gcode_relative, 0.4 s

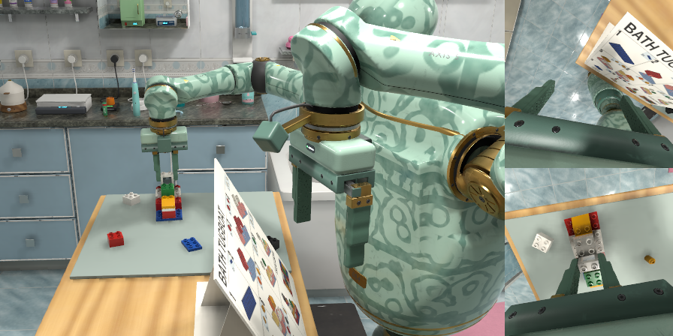R 394 -510 94, -3 -3 -100, -97 25 2, 31. L 405 295 314, -1 1 -100, 0 -100 -1, 110. Base. Camera 717 816 619, -36 -86 -35, -92 39 0

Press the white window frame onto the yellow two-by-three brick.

T1 G91 G1 X-0.8 Y-0.4 Z-8.4 A0.0 B0.0 C0.0 S19.8
